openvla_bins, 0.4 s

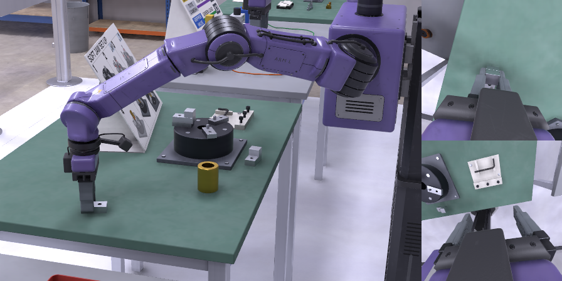R 139 -301 2017, -1 93 36, 27 -34 90, 94. L -272 137 1543, -1 93 36, -6 -36 93, 28. Base. Camera 708, 1 -93 -36

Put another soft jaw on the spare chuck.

128 128 128 128 128 128 255 145 93 143 128 116 124 0 128 128 128
